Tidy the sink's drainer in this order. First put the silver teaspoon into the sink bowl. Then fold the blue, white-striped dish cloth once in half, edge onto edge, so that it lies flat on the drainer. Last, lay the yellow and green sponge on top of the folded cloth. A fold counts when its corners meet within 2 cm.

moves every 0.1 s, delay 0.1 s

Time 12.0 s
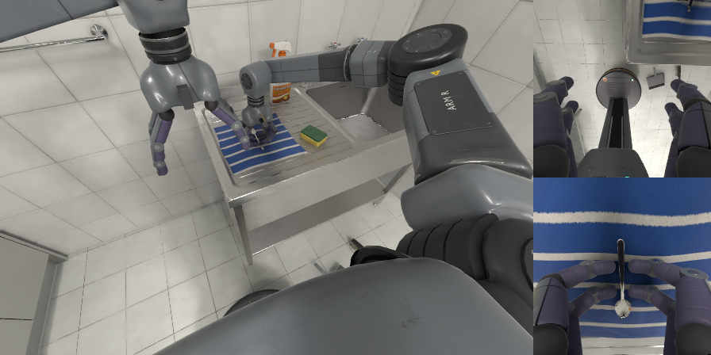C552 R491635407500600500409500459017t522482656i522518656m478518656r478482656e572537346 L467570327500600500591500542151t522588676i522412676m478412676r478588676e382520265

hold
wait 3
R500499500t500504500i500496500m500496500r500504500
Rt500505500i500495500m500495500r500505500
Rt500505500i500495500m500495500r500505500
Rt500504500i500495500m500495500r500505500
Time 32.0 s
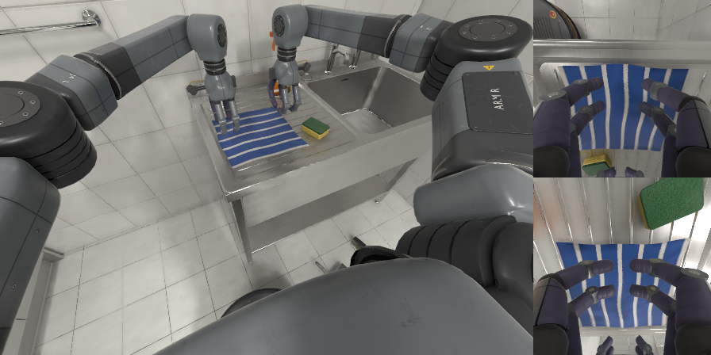C552 R516604420500600500540500408027t522477661i522523661m478523661r478477661e586533340 L464604397500600500460500591060t522540676i522461676m478461676r478539676e427539298

Rt500453507i500550506m500550506r500451506
Rt500474499i500530498m500530498r500470498
Rt500487497m500513497
Rt500493499m500505499
hold
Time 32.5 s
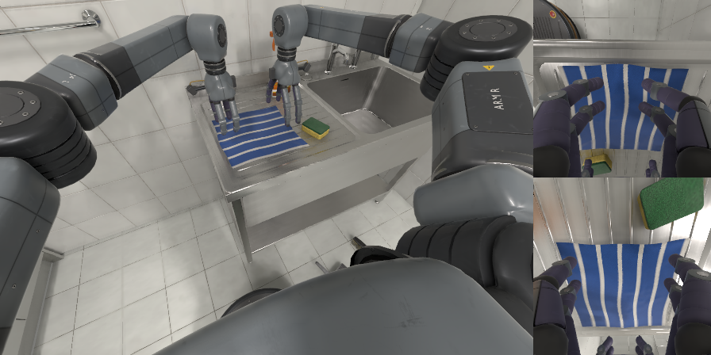C552 R516604420500600500540500408150t522416676i522586676m478585676r478414676e586533340 L464604397500600500460500591060t522540676i522461676m478461676r478539676e427539298

Rt500499500i500501500
Rt500502500i500499500m500499500r500501500
Rt500512500i500490500m500491500r500510500 L500501500
R500502500t500512500i500488500m500488500r500512500 L500502500
R499504500t500510500i500489500m500489500r500511500e498496500 L500504501
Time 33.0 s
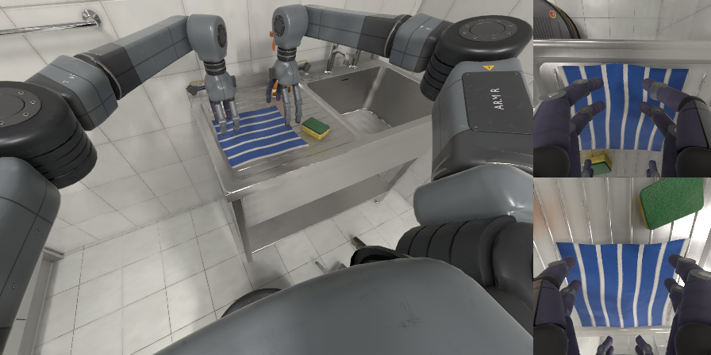C552 R516604420500600500540500408141t522420676i522581676m478582676r478419676e586533340 L464604397500600500460500591060t522540676i522461676m478461676r478539676e427539298

R499506500t500506500i500489500m500489500r500511500e498499501 L499506501
R499507500t500505500i500488500m500489500r500511500e499502501 L499507501
R500509500t500505500i500488500m500489500r500511500 L499508501
R499508500t500506500i500489500m500489500r500511500 L500509501
R499508500t500507500i500488500m500489500r500512500 L500508500
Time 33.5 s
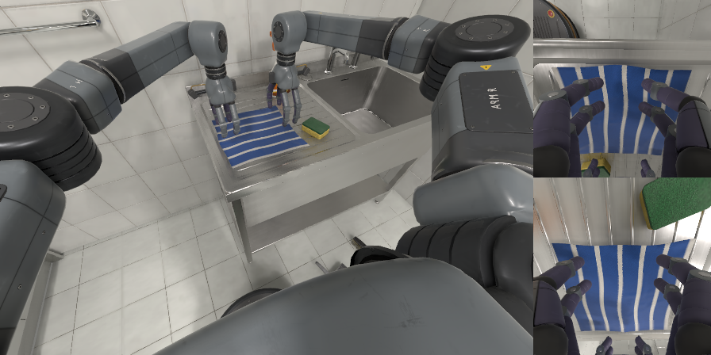C552 R516608420500600500540500408113t522431676i522563676m478564676r478436676e585533341 L464608398500600500460500591060t522540676i522461676m478461676r478539676e427540298

R499508500t500508500i500488500m500489500r500512500 L499508500
R499508500t500509500i500488500m500489500r500512500 L499508501
R499508501t500509500i500488500m500489500r500512500 L499508502
R499508501t500509500i500489500m500488500r500511500 L499508501
R499509500t500509500i500495500m500495500r500505500 L499509501500501500500
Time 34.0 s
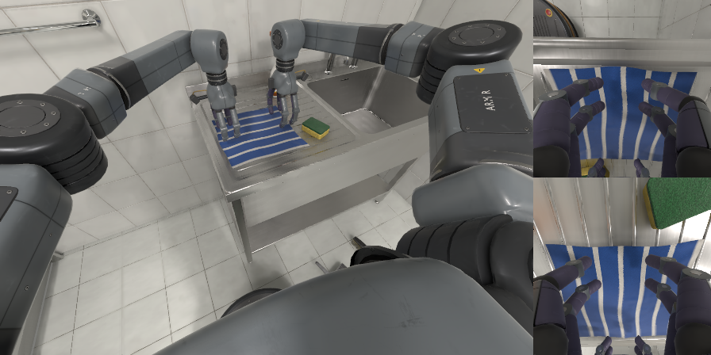C552 R515613421500600500540500408082t522444676i522545676m478548676r478454676e585534341 L464613398500600500459500591060t522540676i522461676m478461676r478539676e428543298

R499509500t500509500i500496500m500495500r500504500 L499510500
R500510500t500511500m500496500 L500511500
R500512500t500503499i500493499m500493499r500507499 L499512500
R500512499t500511498i500481496m500479496r500520496 L500511500
R500508500t500503499i500497499m500496499r500504499 L500508500
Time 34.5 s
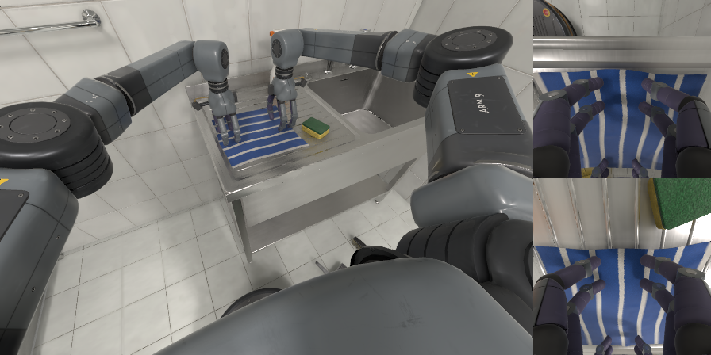C552 R515619421500600500540500408061t522456676i522537676m478538676r478463676e584536342 L463619399500600500460500592060t522540676i522461676m478461676r478539676e428546299

R500503500t500503500i500506501m500505501r500494501 L500504500
L499502500
Rt500499501i500507501
R500501500500500499500i500504501m500504501r500496501
Ri500503500m500503500r500498500
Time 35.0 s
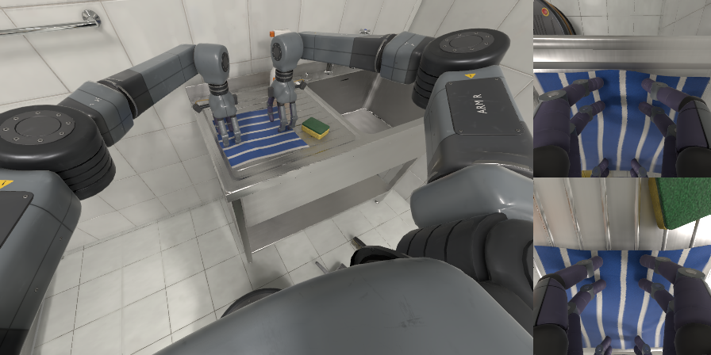C552 R515620421500600500540500408059t522460676i522538676m478538676r478462676e584537342 L463620399500600500460500592060t522540676i522461676m478461676r478539676e429547299

Ri500503500
Rm500503500
Rm500503500 Li500499500
Ri500502501r500498501
R500502501 Lm500499499
Rr500497501
R500503500m500500501 L500503500r500501499
R500504500i500501500m500499500
Rt500505500i500495500m500495500r500505500 Lt500495500i500504500m500504500r500495500
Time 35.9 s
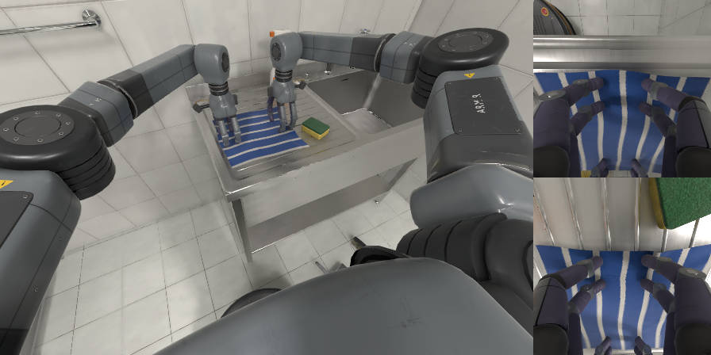C552 R515620421500600500540500408061t522460676i522540676m478541676r478461676e584537342 L464620399500600500460500592060t522540676i522461676m478460675r478540676e429547299

Rm500495500 Lm500504501r500496501
Rt500505500i500495500m500495500 L499503500t500495500i500504501m500504501r500496501
Rt500505500i500495500m500495500r500505500 Lt500495500i500504500m500504500r500495500
R500505501t500505500i500495500m500495500r500505500 Lt500495500i500504500m500505500r500495500
Rt500505500i500495500m500495500r500505500 Lt500495500i500505500m500505500r500495500
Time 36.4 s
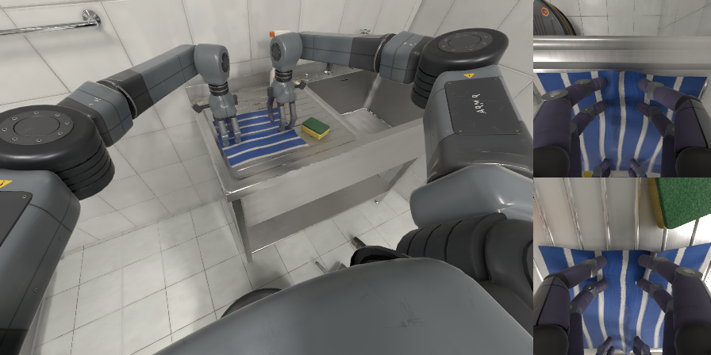C552 R515620421500600500540500408048t522467676i522535676m478535676r478467676e584537343 L463620399500600500460500592049t522533676i522465676m478465676r478534676e428547299

Rt500505500i500495500m500495500r500505500 Lt500495500m500505500r500495500
Rt500505500i500495500m500495500r500505500 Lt500495500i500504500m500505500r500495500
Rt500505500i500495500m500495500r500505500 Lt500495500i500504500m500505500r500496500
Rt500505500i500496500m500495500r500504500 Lt500495500m500504500r500496500
R501504500t500505500i500496500m500496500r500504500 L500504501t500495500i500504500m500504500r500496500
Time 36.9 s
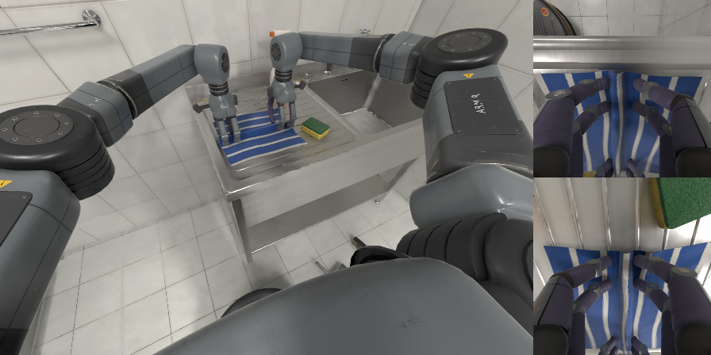C552 R515620421500600500540500408033t522475676i522527676m478528676r478474676e584537343 L463620399500600500460500592035t522525676i522471675m478472676r478527675e428547299

Rt500505500i500496500m500496500r500504500 Lt500495500m500504500r500496500
R501505500t500504500i500496500m500496500r500504500 L500503501t500496500i500503500m500504500r500496500
Rt500504500i500496500m500496500r500504500 Lt500496501i500503501m500504501r500496501
Rt500504501i500497501m500496501r500504501 Lt500496501i500503501m500504501r500496501
Rt500504501i500497501m500497501r500504501 L500504500t500495500i500503501m500504500r500496500
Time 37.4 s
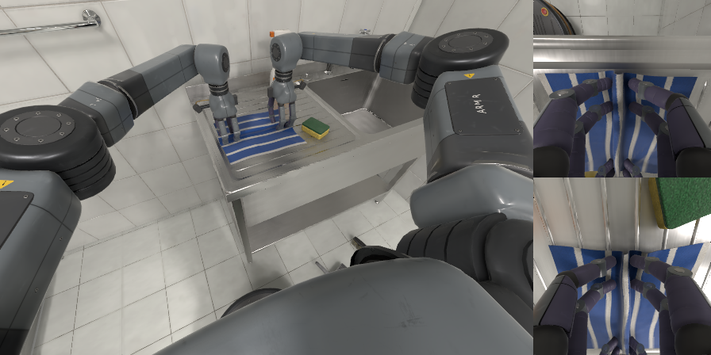C552 R515620421500600500540500408019t522483675i522521675m478522675r478480675e584537342 L463620399500600500460500592023t522518676i522476675m478478676r478521676e429547299

Rt500504500i500496500m500496500r500504500 Lt500494500i500504500m500505500r500495500
Rt500505500i500495500m500495500r500505500 L499504501t500494500i500504500m500505500r500495500
Rt500505500i500495500m500495500r500505500 L499503501t500495500i500504500m500505500r500495500
Rt500504500r500504500 Lt500495500i500504500m500505500r500495500
Rt500504500i500496500m500496500r500504500 Lt500495500i500504500m500505500r500495500
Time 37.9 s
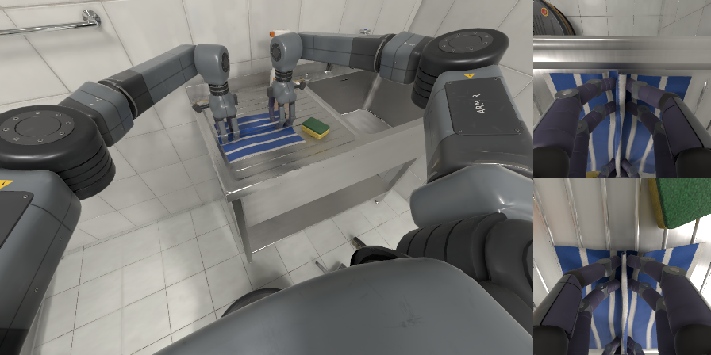C552 R515620421500600500540500408005t522491676i522515675m478515675r478487676e584537342 L463620399500600500460500592008t522509676i522482675m478485676r478514676e429547299

Rt500504500i500496500m500496500r500504500 Lt500495500m500505500r500496500
Rt500504501m500496501r500504501 Lt500495500i500504500m500505500r500496500
Rt500504500i500496500m500496500r500504500 Lm500505500r500496500
Rt500499500i500501500m500495500r500505500 L500504500t500499500i500504500m500505500r500496500
Ri500500499m500494500r500506500 Li500505500m500506500r500495500
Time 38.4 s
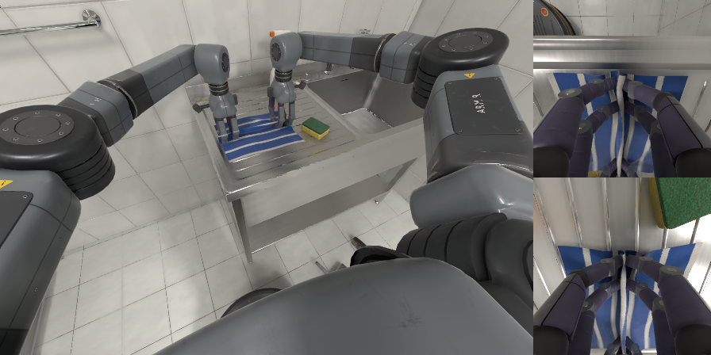C552 R515620421500600500540500408000t522494677i522514676m478511676r478492676e584537343 L463620399500600500460500592000t522504677i522484676m478490677r478509676e429547299

Lt500500499m500502499r500498499
Rt500511495i500485494m500486493r500515493 L500504501i500506500r500498499
Rt500521490i500472487m500472484r500528483 Li500507499
R500506501t500528484i500462478m500461475r500539474 Lt500493497i500508497m500510496r500490496
Rt500527484r500538475 Lt500482491i500522489m500525488r500476488
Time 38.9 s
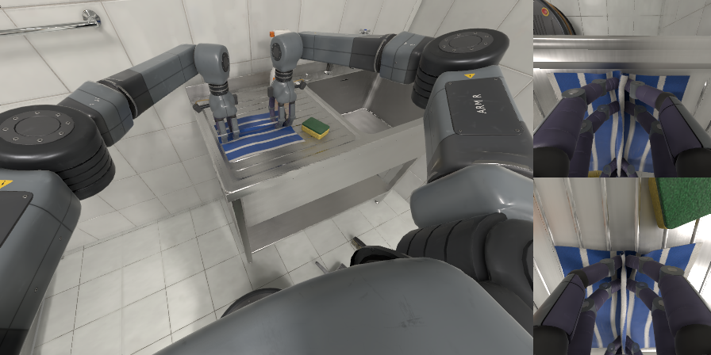C552 R515620421500600500540500408000t522495676i522513675m478511676r478492676e584537342 L464620399500600500460500592000t522507677i522487677m478490677r478509677e429547299

Rm500462476 Lt500473485i500534480m500537478r500464478
Lt500471483i500538477m500540475r500461475
Lt500472483
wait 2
R501502501 L499500501
R500499501500500500500 L499497501
R500492502 L499490502
R499483502502500501500 L499482503501500500500
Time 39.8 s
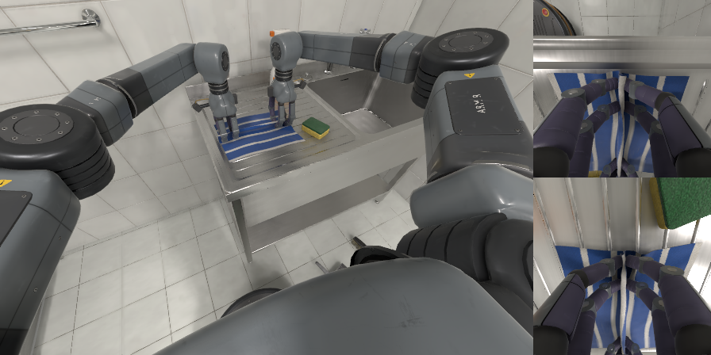C552 R515619421500600500540500408000t522495676i522513675m478511676r478493676e584537342 L463619399500600500460500592000t522505676i522487676m478491676r478509676e429546299

R498474503503500501500 L498475504503500501500
R498469504504501501500 L497470504504500502500
R497466507505500502500 L497466506505499502500
R496465508506500503500 L497464507506500503500
R497464508507500503500 L497464507506500503500
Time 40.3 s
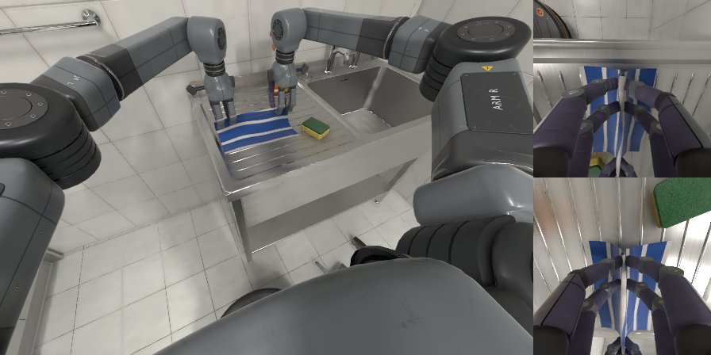C552 R514604424497600507540508409000t522495676i522513675m478511676r478493676e586533340 L462604402497600507460493591000t522505676i522487676m478491676r478509676e428539298

R497464507507500503500e505487495 L497464507506500503500
R497467506506500502500 L497467507506500502500
R497473505505500502500 L497472506505500502500
R498481504 L497482504504500502500
R499488503502500501500 L499489503
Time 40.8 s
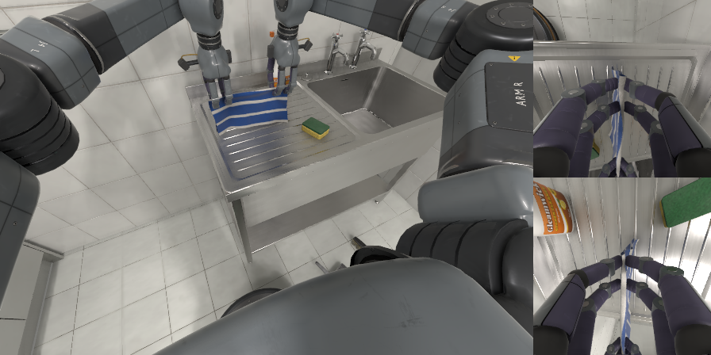C552 R512587428492598518539520410000t522495676i522513675m478511676r478493676e589528338 L460586406492598517461481590000t522505676i522487676m478491676r478509676e427530296

R499495502 L499495502501500500500
hold
hold
hold
hold
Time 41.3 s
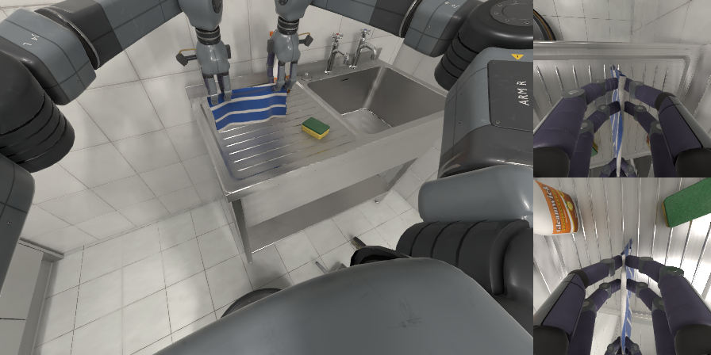C552 R511585429492598519539521410000t522495676i522513675m478511676r478493676e588527338 L460584407492598519461480590000t522505676i522487676m478491676r478509676e427529296

hold
hold
hold
hold
hold
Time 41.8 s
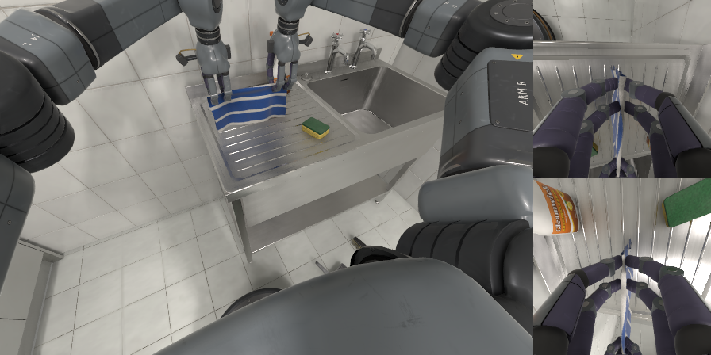C552 R511585429492598519539521410000t522495676i522513675m478511676r478493676e588527338 L460584407492598519461480590000t522505676i522487676m478491676r478509676e427529296

hold
hold
hold
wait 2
R500500499 L500500499
R501502497501500500500 L501502497501500501500
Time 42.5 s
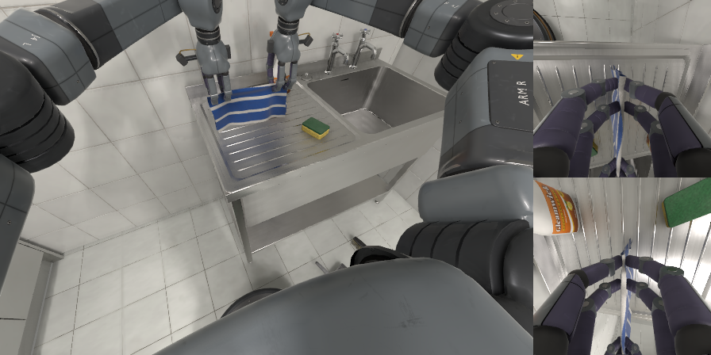C552 R511585429492598519539521410000t522495676i522513675m478511676r478493676e588527338 L460584407492598519461480590000t522505676i522487676m478491676r478509676e427529296

R503506493502500501500 L503505493502500501500
R506511487504500502500 L506511487504500502500
R508515482505500502500 L507516482505500502500
R510519477506500503500 L510520477506500502500
R510522475507500503500 L511522474507500503500
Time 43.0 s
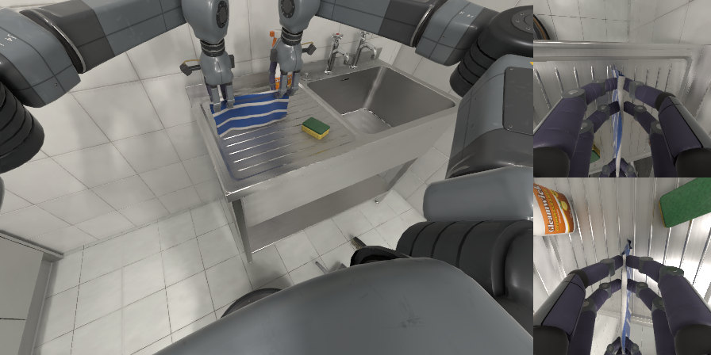C552 R514590424490596524538527412000t522495676i522513675m478511676r478493676e597529334 L462589402489596524461474588000t522505676i522487676m478491676r478509676e418526293

R511524474507500503500 L511524472507500503500
R511524473507500503500m500462477 L511524473507500503500
R511524473507500503500 L511524474507501503500
R511524474507500503500 L511524474507501503500
R511524474506500504500 L512524473507500503500e498490495
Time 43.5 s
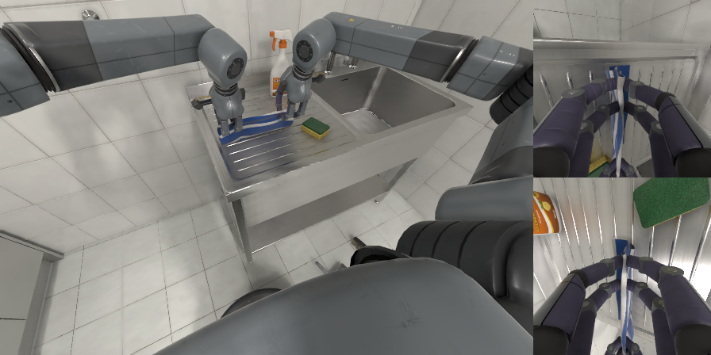C552 R519602410484591538536541416000t522495676i522513675m478511676r478492676e615539322 L468602388484591538464459584000t522505676i522487676m478491676r478509676e408523287

R511524474506500504500 L511524473507500503500
R511521475506500503500 L511521475506500503500
R510518476506500502500 L510518477505500503500
R507514480505500502500 L508514480504500502500
R506510484503500501500 L507509484503500502500
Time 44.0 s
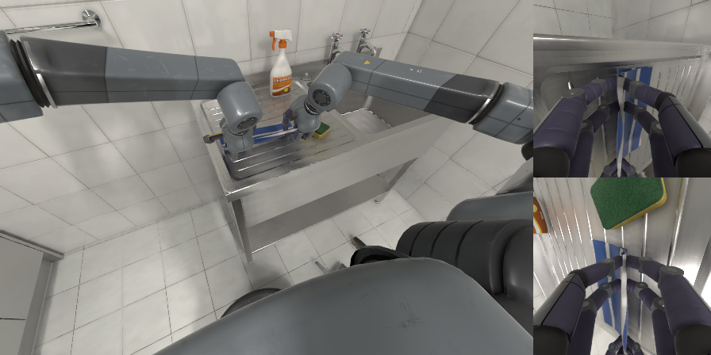C552 R525614397479584549533554422000t522495676i522513675m478511676r478492676e627549307 L474614375479584549467446578000t522505676i522487676m478491676r478509676e408518285

R504505490502500501500 L504505490502500501500
R503502494t500526485i500463479r500537476 L502503494502500501500t500473484i500537478m500539476r500461476
Rt500517490i500473486m500473485r500526484 L501501497t500482489i500528485m500528484r500472484
R500499499t500498497i500493496m500494495r500504495 L501499499t500501496i500508495m500505495r500494495
Rt500485500i500507500m500510500r500488499 Lt500515499i500493499m500489499r500511499
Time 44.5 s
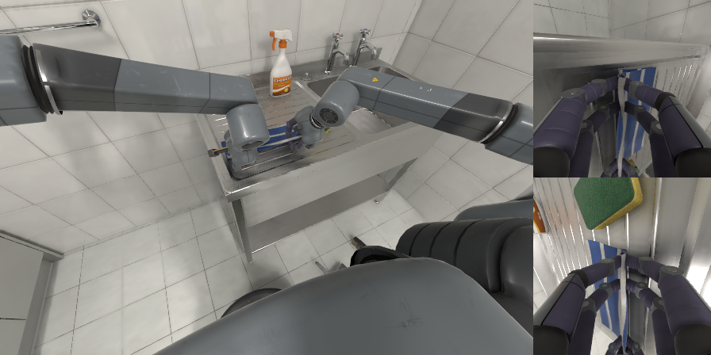C552 R527617392477582552532557425000t522495676i522513675m478510676r478492676e631553300 L476617370477582553468442575000t522506676i522487676m478491676r478509676e409517285

R500499500t500484500i500511501m500513501r500486500 Lt500516500i500489501m500486500r500514500
R500499500501500500500t500485501i500513502m500515502r500485501 Lt500514502i500487503m500484502r500516502
Rt500495501i500506501m500507501r500493501 Lt500505501i500494501m500493501r500507501
R500500500m500501501 Lr500501500
Rt500502500m500499500r500501500 Lt500499500m500501500
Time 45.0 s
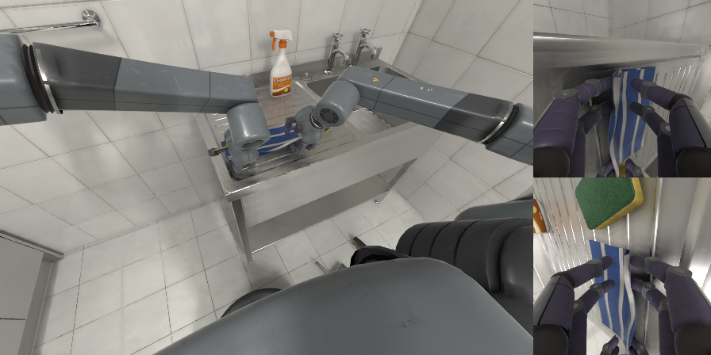C552 R527616392477582553532558425027t522476676i522523676m478523676r478477676e631553300 L476616370477582553468442575027t522523676i522478676m478476676r478524676e409517285

Rt500499500i500502500m500501500r500499500 L500499499t500502500i500498500m500499500r500501500
R500497498t500498500 L500497498t500502500
R502493495r500498500 L501493496i500498500
R503489492 L503489492
R505485490499500500500 L504485489499500499500
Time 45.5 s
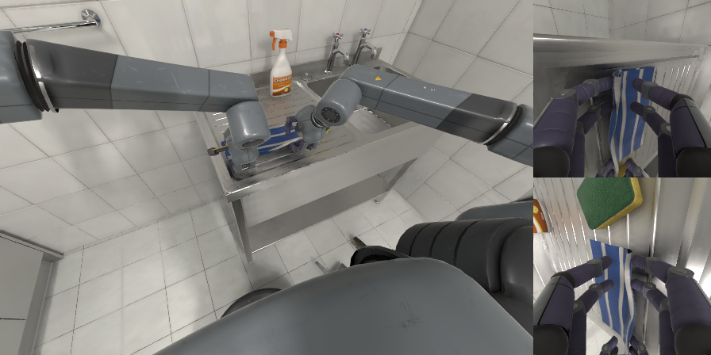C552 R528614390477582553532558425030t522476676i522524676m478524676r478476676e632553298 L476614368477582553468442575030t522525676i522476676m478476676r478524676e409516285

R506482490498501500500 L502481486498500499500
R506482492497502500500t500494500i500506500m500506500r500494500e503505493 L496478485496499498500t500506500i500494500m500494500r500506500
R506484497495505501500t500486500i500514500m500515500r500486500e500502500 L486476482493499497500t500514500i500486500m500486500r500515500
R506486503493509502500t500479500i500522500m500522500r500479500e497497507 L477474481490500496500t500521500i500478500m500478500r500522500
R507489508491511503500t500475500i500526500m500526500r500475500 L469474479487500495500t500519500i500480500m500480500r500520500
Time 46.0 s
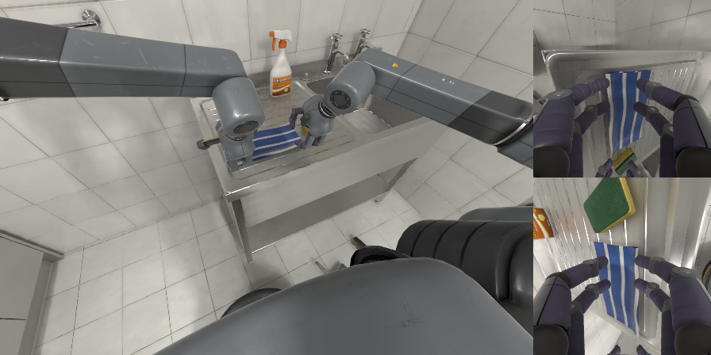C552 R531606387479584549527553420048t522466676i522533676m478533676r478467676e633555295 L474603360480586546465449579049t522535676i522467676m478467676r478533676e402512279

R507489512489513503500r500481500 L464473479485500493500
R508490512488514503500 L462474479484500493500
R507490512489514503500 L465476481485500494500t500501500
R508492512490514502500 L472480484487500495500
R509495512491514501500 L480486488490500497500
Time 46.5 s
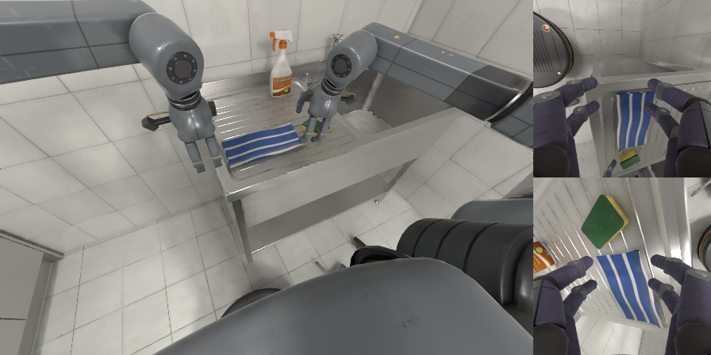C552 R536600392484592536502537407092t522444676i522555676m478555676r478445676e630550303 L456590348491597523461476589080t522550676i522451676m478451676r478549676e384514264

R509498513492515501500 L488492494e496499493
R508500513492515501500 L495497497497499500500e500497497
R508502512492515500500
R508502512492516499500 L500500500500500500500
R508502512492516499500
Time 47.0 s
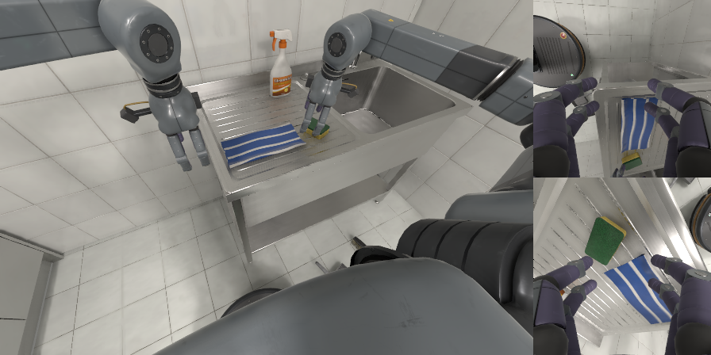C552 R541600399492597524474521406092t522444676i522556676m478555676r478445676e624544311 L451586345493599515460483590080t522550676i522451676m478451676r478549676e381514260

R508502513493516499500
R508503513493516500500
R509503512493516500500
R509503512492516499500
R508502512493515499500
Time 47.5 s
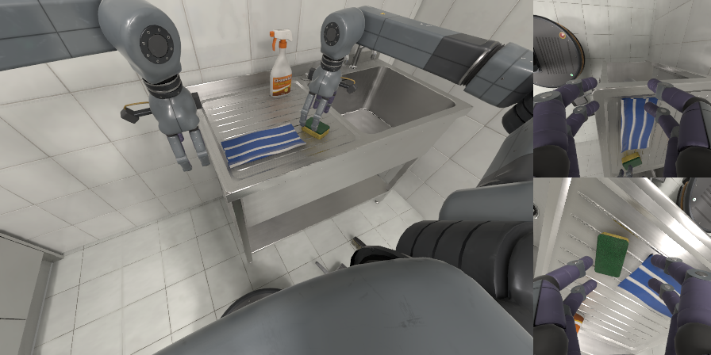C552 R545602405498599510446508416092t522444676i522556676m478555676r478445676e618540318 L451586345493598516461483590080t522550676i522451676m478451676r478549676e381514260

R507502511494513500500e488491511
R506502508495511500500e490493509
R504500506497508500500
R503501503498505500500
R501499502
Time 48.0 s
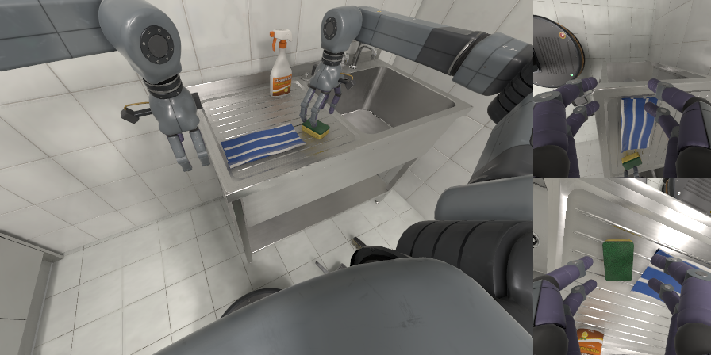C552 R549603410499600500430500429092t522444676i522556676m478555676r478445676e612537324 L452587345493598516461483590080t522550676i522451676m478451676r478549676e381514260

hold
hold
R501505500
R502511501500501499500
R502520502
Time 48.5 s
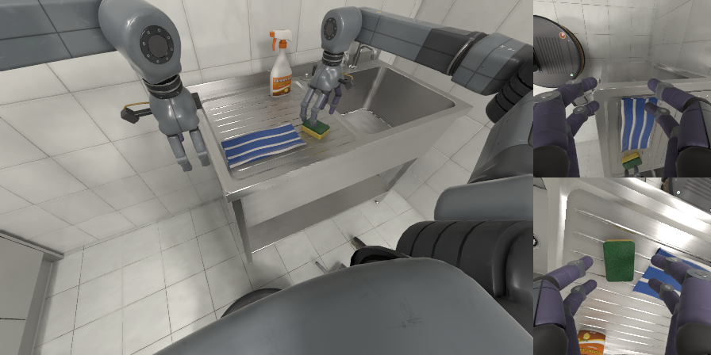C552 R549604410500600500429500429092t522444676i522556676m478555676r478445676e612537324 L452587345493599516461483590080t522550676i522451676m478451676r478549676e381514260

R502526503500502500500
R502527502
R501524501
R500517500
R500510500
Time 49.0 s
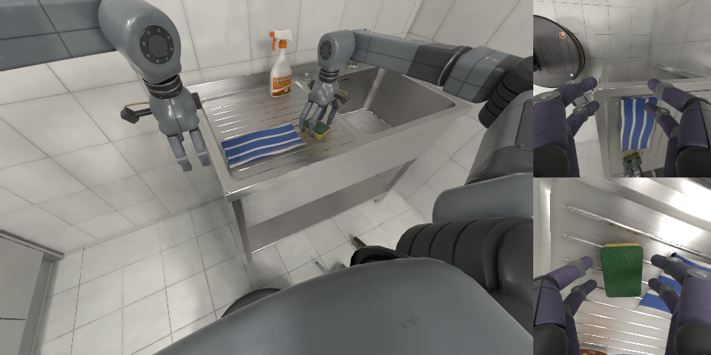C552 R550617411500600500428500431092t522444676i522556676m478555676r478445676e611540325 L451587345493599516461483590080t522550676i522451676m478451676r478549676e381514260

R500504500
hold
Rt500504500i500495500m500496500r500504500
R500500500t500512500i500488500m500488500r500512500
Ri500488500r500512500
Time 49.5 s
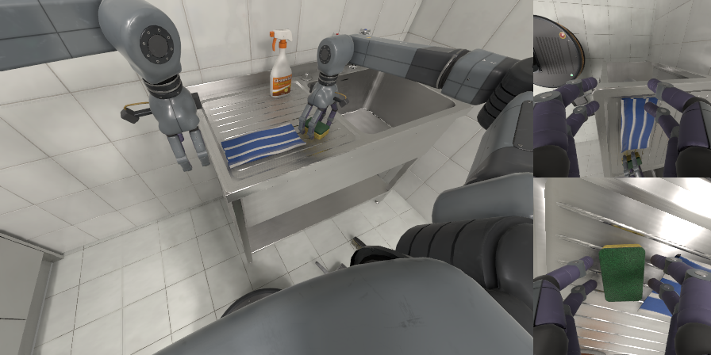C552 R550619411500600500428500431088t522447676i522553676m478554676r478446676e611541326 L451587345493599516461483590080t522550676i522451676m478451676r478549676e381514260

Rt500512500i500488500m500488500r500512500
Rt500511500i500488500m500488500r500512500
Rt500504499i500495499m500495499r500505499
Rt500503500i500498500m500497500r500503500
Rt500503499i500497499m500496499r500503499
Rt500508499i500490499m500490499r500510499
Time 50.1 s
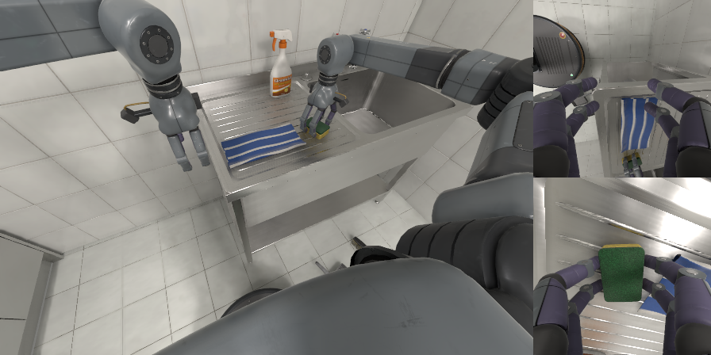C552 R550619411500600500428500431060t522461676i522540676m478540676r478461676e611541326 L451587345493599516461483590080t522550676i522451676m478451676r478549676e381514260

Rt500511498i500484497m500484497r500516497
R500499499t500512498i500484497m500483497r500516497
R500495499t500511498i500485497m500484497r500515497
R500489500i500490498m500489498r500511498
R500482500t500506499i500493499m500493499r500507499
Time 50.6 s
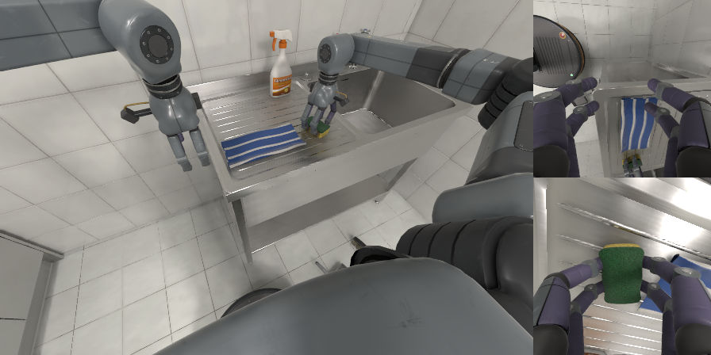C552 R550618411500600500428500431041t522469675i522530674m478530675r478470675e611541325 L451587345493599516461483590080t522550676i522451676m478451676r478549676e381514260

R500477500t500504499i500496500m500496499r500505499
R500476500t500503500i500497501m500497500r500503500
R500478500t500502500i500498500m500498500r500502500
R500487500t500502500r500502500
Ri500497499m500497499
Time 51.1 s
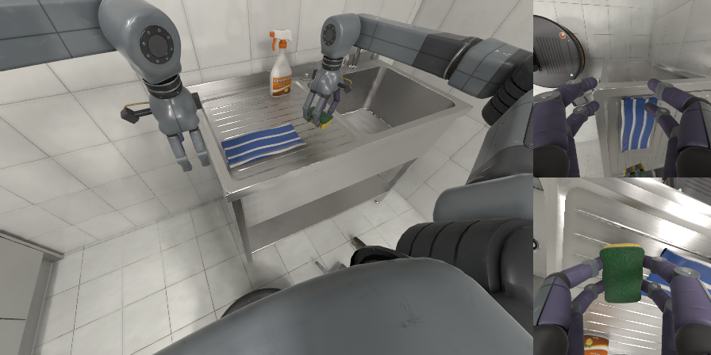C552 R550606411500600500428500431045t522468676i522533676m478533676r478468676e612539325 L452587345493599516461483590080t522550676i522451676m478451676r478549676e381514260

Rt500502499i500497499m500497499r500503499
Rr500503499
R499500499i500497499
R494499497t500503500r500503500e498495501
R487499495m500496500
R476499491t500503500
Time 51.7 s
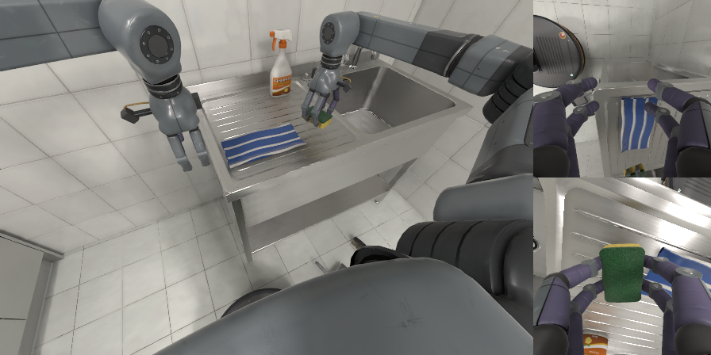C552 R548606411500600500428500431049t522467676i522535676m478534676r478466676e611538325 L451587345493599516461483590080t522550676i522451676m478451676r478549676e381514260

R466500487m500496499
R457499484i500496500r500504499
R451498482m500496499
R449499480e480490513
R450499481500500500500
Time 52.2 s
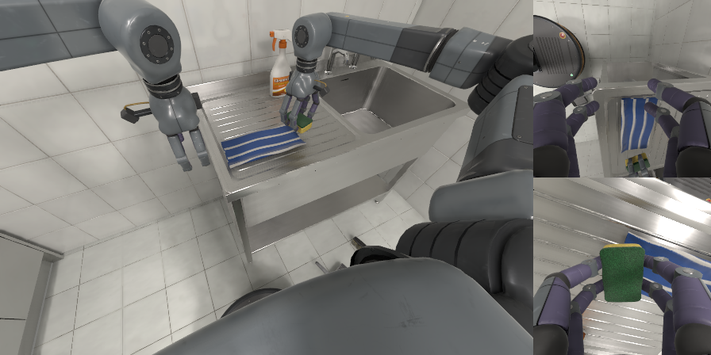C552 R527605403500600500428500431050t522467677i522536677m478535677r478465676e605535330 L452587345493599516461483590080t522550676i522451676m478451676r478549676e381514260

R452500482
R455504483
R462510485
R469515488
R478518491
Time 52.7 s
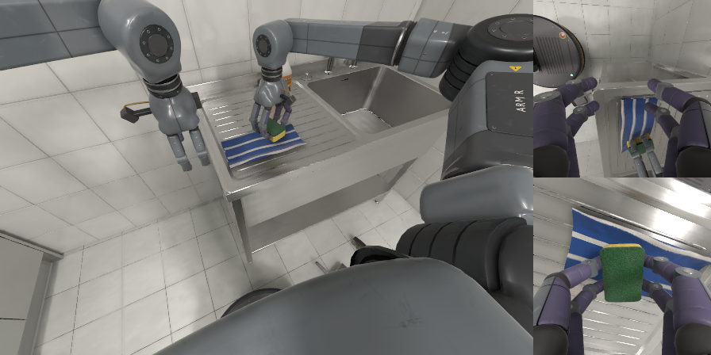C552 R503608393501600500428501431050t522467677i522536677m478535677r478466676e593531337 L452586345493599516461483590080t522550676i522451676m478451676r478549676e381514260

R486519495
R494518497
R498515499
R500510500e498499501
R500505500e499497500
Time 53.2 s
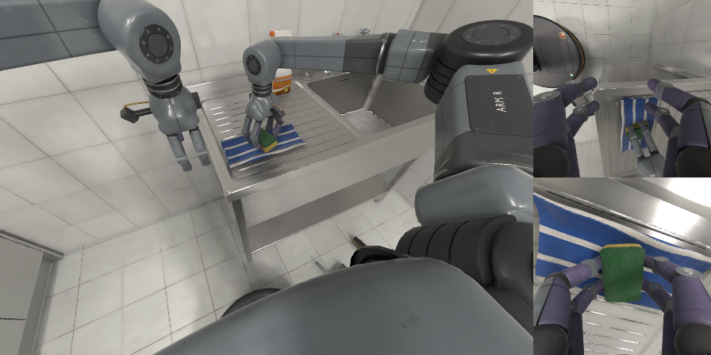C552 R497618391501600500428500431050t522467677i522536677m478535677r478466676e588534340 L451586345493599516461483590080t522550676i522451676m478451676r478549676e381514260

R500501500
hold
R500500500
hold
Rt500503499i500496499r500503499
Rt500498500i500501500m500501500r500498500
Rt500488500i500510500m500510500r500489500
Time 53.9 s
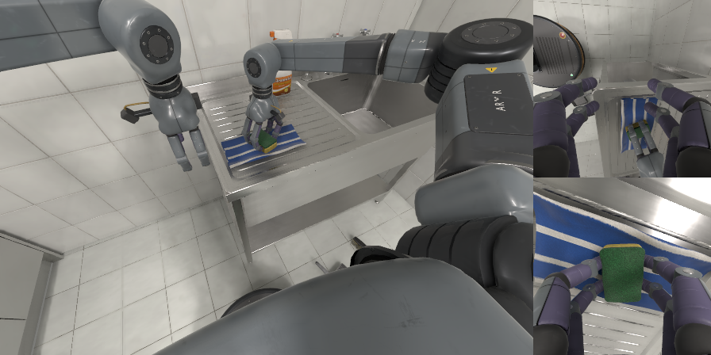C552 R497619391500600500428500431050t522466676i522536677m478535677r478465676e588533340 L452587345493599516461483590080t522550676i522451676m478451676r478549676e381514260

Rt500483499i500515499m500516499r500484499
Rt500485499i500514499m500515499r500485499
Ri500508499m500509499r500491499
Rt500497500r500497500
Ri500501500
